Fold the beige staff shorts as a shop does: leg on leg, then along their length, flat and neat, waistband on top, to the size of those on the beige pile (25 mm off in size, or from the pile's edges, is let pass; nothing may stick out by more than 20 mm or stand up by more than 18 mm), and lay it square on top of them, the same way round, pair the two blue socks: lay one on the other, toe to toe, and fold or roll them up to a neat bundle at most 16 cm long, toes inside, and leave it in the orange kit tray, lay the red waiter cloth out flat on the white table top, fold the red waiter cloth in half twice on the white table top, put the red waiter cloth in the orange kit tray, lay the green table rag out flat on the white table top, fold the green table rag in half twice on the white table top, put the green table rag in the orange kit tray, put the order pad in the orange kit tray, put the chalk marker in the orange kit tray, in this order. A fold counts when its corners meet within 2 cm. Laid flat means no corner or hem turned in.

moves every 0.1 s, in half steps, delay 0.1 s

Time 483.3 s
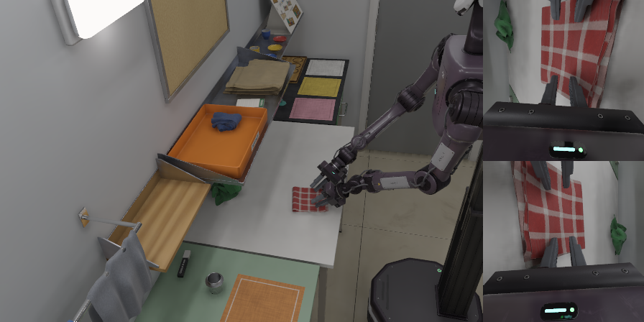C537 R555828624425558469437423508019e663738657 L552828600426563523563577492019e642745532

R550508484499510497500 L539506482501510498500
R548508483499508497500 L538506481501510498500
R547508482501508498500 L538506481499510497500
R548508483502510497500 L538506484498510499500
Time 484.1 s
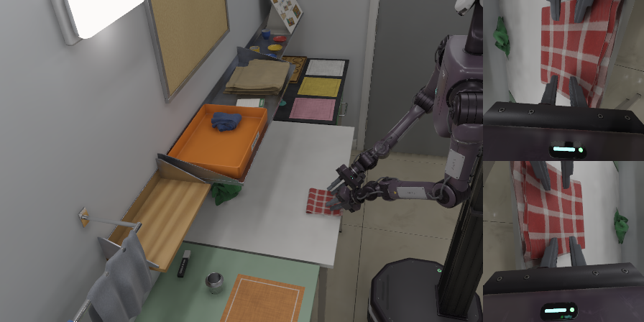C537 R573828617421558479439423516019e682741657 L567828594430563533562577484019e652747517

R530508490 L523506489499506497500
R520508494502504497500 L515506491498504499500
L509506496
hold
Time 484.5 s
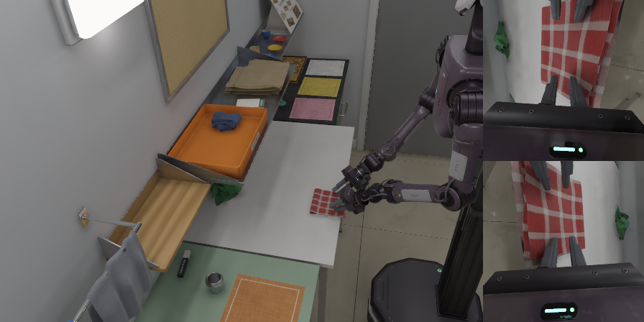C537 R577828615421558482439423519019e686742656 L570828592430563535561577482019e654747512

hold
R511506497 L509506496
R515506498 L513504494
R517506496 L515504495
R515504498 L513502494
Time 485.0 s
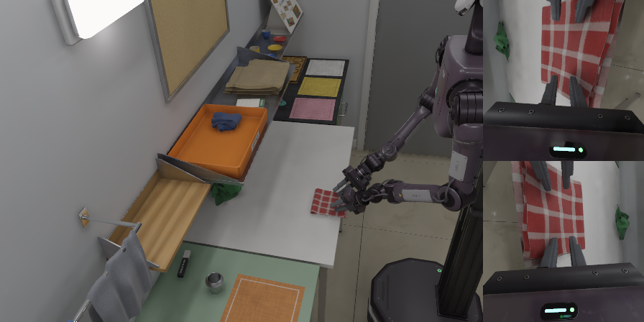C537 R578828615421558482439423519019e687742656 L571828592431563535561577482019e654747512

R511492497 L509492496
R508480498500500500507 L507478497501502498507
R512468496503500507500 L512466496506504506500
R521464489505500515516 L521464492509506515516
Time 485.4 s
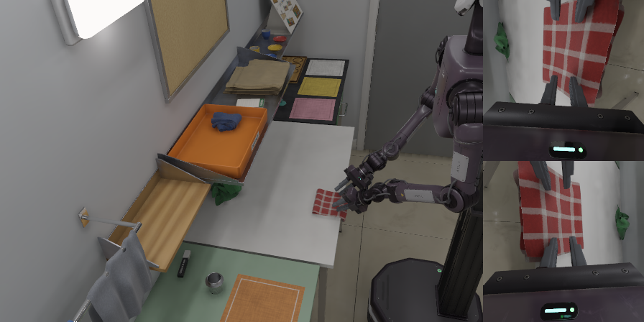C537 R580826614421558481439423519020e689741657 L573826591431563535561577481020e656747509

R538470481507500523500 L538470484512508522500
R551480478508500529514 L553480479515510526526
R559496478509500531500 L558496479515512528500
R555512480509500531508 L554510482517512529509
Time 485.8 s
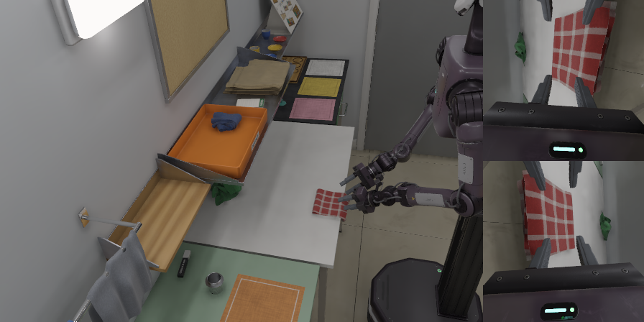C537 R587820611413546484452414514046e696741656 L581820588425550544548586485045e661745501

R542528486510502530500 L541530483513510529500
R527542491508502526504 L528544489509506527504
R509548496506500520500 L509546496508502521500
R497546501505500515500 L499546502505500515500
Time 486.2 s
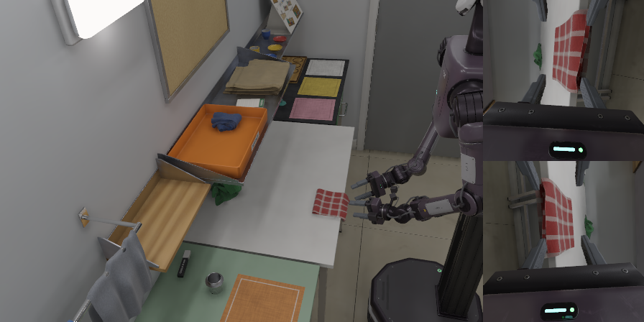C537 R597826608405527487472404508058e698744644 L590826585421528554528596491058e663745505

R489534503503500511500 L487534506504500509500
R482520506501500506500 L482520506
R488510504 L489510503499500502500
L498502499
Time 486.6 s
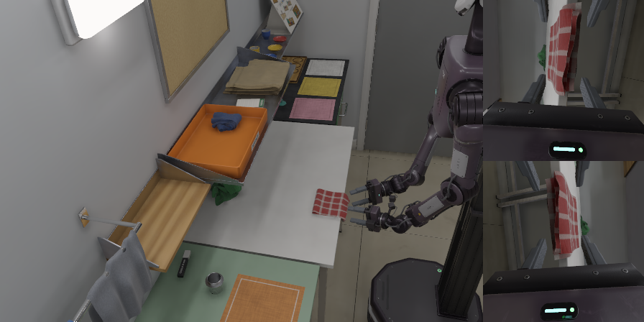C537 R594833608403519487480402506058e688747631 L587833586419520555520598494058e659747520

L502500497500500500500
hold
hold
hold
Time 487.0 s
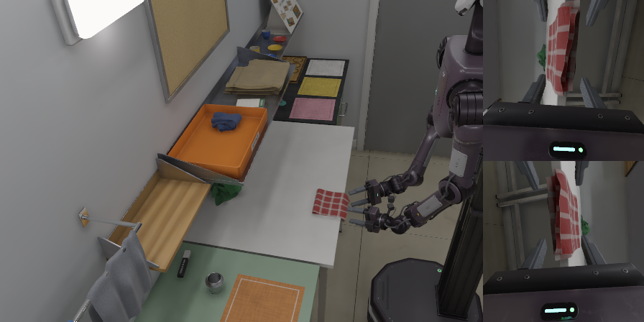C537 R594833609403519487480402506058e687747631 L587834586419520555520598494058e658747521

L502498501
hold
R500500500
hold
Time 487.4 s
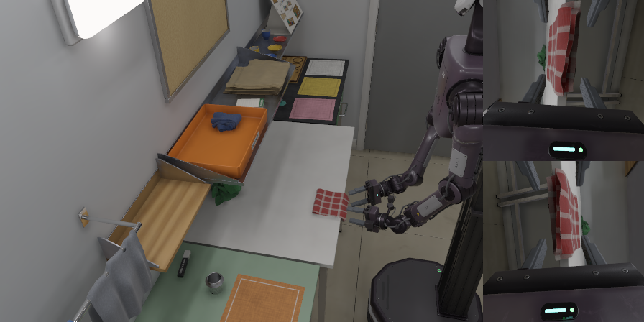C537 R594834609403519487480402506058e687747631 L587834586419520555520598494058e658747521

hold
hold
R492506502502500501492 L487506502500498500492
R482510503502500501488 L476510504499496502488
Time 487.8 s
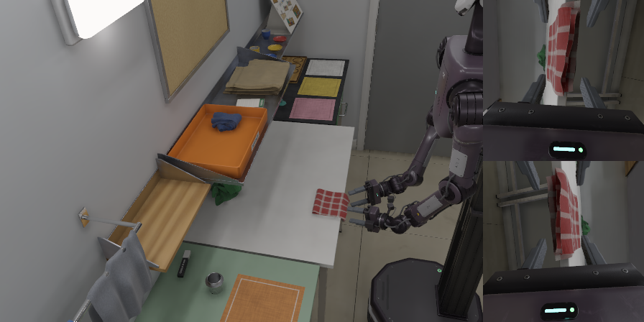C537 R593834609403519487480402506058e687747630 L587834586419520555520598494058e658747521

R475508506501500503500 L472506506501496503500
R477504507501500503500 L475504506501496503500
R483498504501500503500 L482500506500496504500
R489496503501500506500 L491496504500496504500
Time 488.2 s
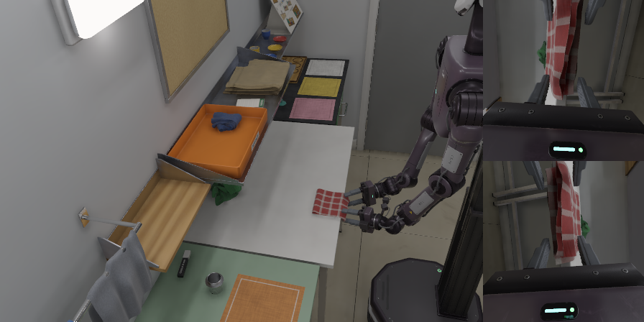C537 R588835610402517487482402505046e679747626 L580836587417518552518598495046e653747529

R494492501 L496490502500494504500
R498486499501500503500 L500486500500494504500
R506484499501500503500 L504484498501496503500
R510480499 L509482496501496503500
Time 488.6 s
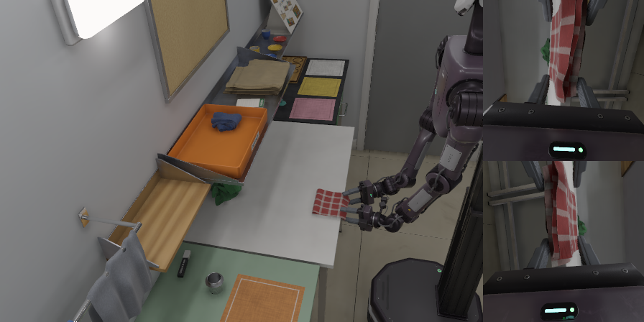C537 R587834610402515487485401505046e677747625 L580834588414515549515599495046e652746533

R512480496501500503500 L510480495
R512480496502500504500 L511480497501498503500
R509482496502500504500 L509482496501498506500
R506484499501500506500 L507484497501496506500
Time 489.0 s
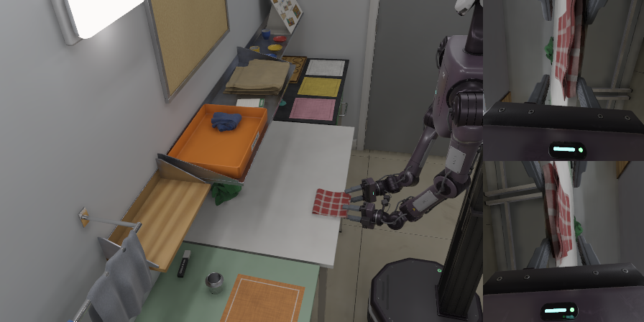C537 R589830610402513487487401503046e683747629 L582830587413514547513599496046e657747528

R500490500 L500490500501496503500
R496496500 L494494501500496500500
R493498500 L492496502
R493496500 L493498503
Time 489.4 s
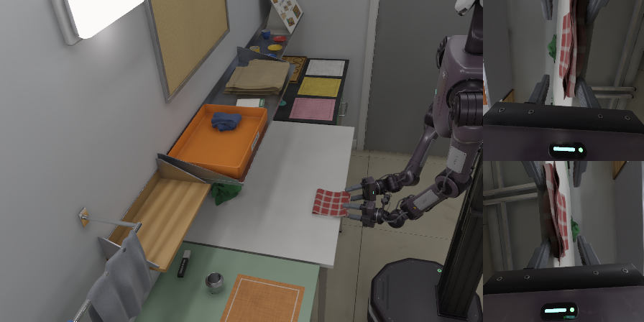C537 R588828610401511487488401503046e684747630 L581828587411512545512599496046e658747528

L497498501
R500498500
hold
hold
R502498504499500497500 L500498496
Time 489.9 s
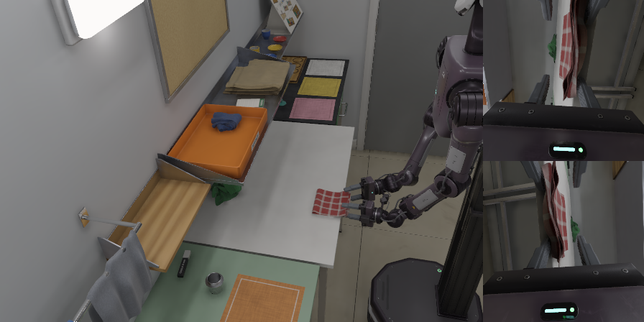C537 R587828610401511487489401503046e684747630 L580828588411512545512599496046e657747529

R504498505 L500498493499500497500
R507498507498500496500 L501498491499500494500
R507498507499500494500 L504498490
R509498505 L504498490499500497500
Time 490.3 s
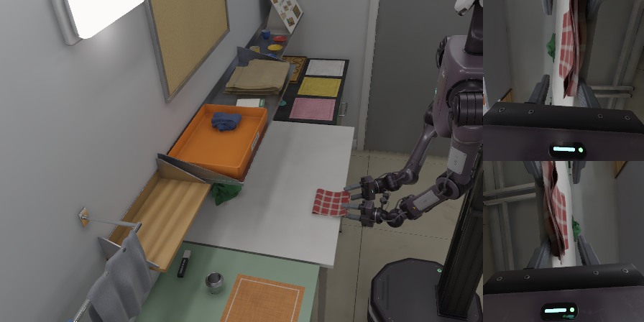C537 R588828611402513487486401504046e686747633 L580828586412514545514599496046e658747525

R508498503499500497500 L503498492498500496500
R504498500 L503498495
hold
hold
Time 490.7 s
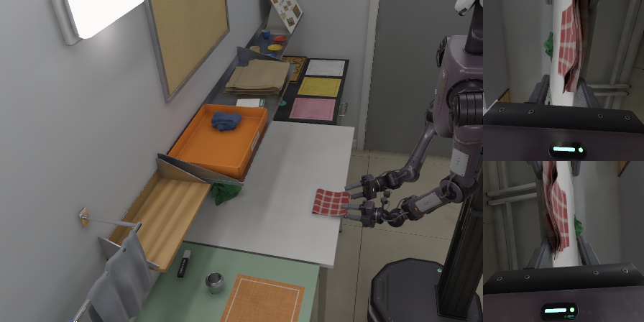C537 R589827612402516487484401505046e688747636 L580827585412517545516599495046e660747522

hold
R506500499 L506500499501502498500
R511502497 L513504498501504498500
R515506495499500497500 L515506498501506498500
R513508494499500494507 L514508500502508497507
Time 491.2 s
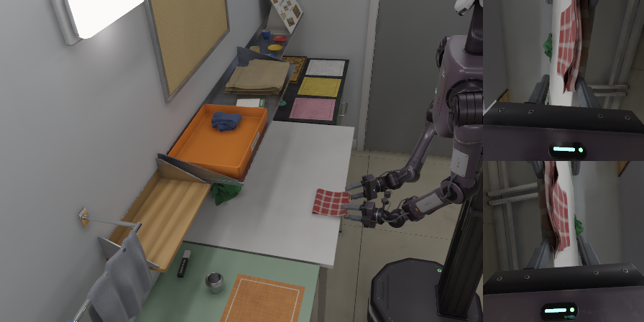C537 R590828612402515487484401505046e688747636 L581828585413518546517598495046e660747521

R509512494498500492500 L509512501500508493500
R504516490496500488514 L506518501497506489514
R501522491494500482500 L502520504494502482500
R497522493494500480510 L501520506494500480506
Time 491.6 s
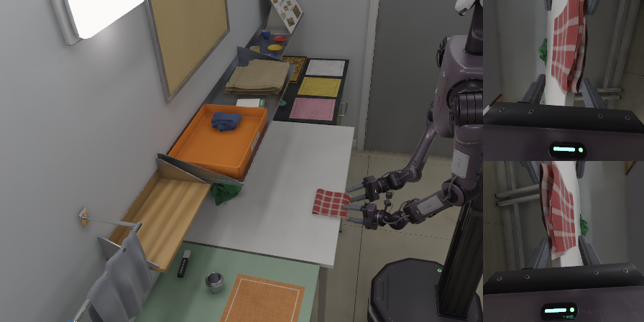C537 R592831611403522487477403507056e689747637 L584831585416522550522597494060e659747518

R496518495494500475500 L501518506492500474500
R498512496492500474500 L500514504491500473500
R499506497494500482500 L501506503494500482500
R501500498
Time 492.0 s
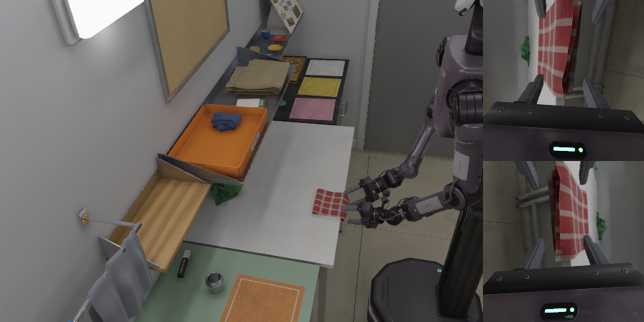C537 R591835610408538486461409512066e690746643 L583835586422540548539591488066e659747512

hold
hold
hold
R497500501496500488500 L498500499496498488500
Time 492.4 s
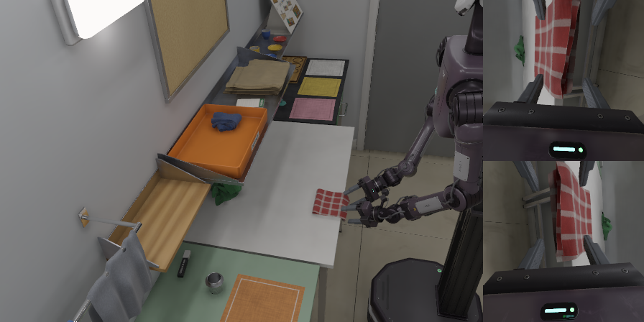C537 R591835609410540485458410513066e691745644 L583835587423543548542590487066e659747511

R493500500492500474500 L495502497490494475500
R492502502491500469500 L494504499486492470500
R493508500492500471500 L496508502486494473500
R494512501493500477500e482494522 L497512501489496479500
